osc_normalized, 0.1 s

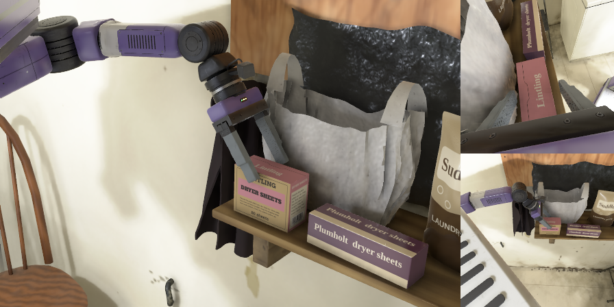R 360 -631 104, -37 -44 -82, -72 69 -4, 82. Camera -670 -472 570, 92 -8 -39, -8 -100 2

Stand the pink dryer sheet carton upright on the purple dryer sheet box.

[-0.015, -0.017, -0.042, 0.003, 0.001, 0.003, -0.44]
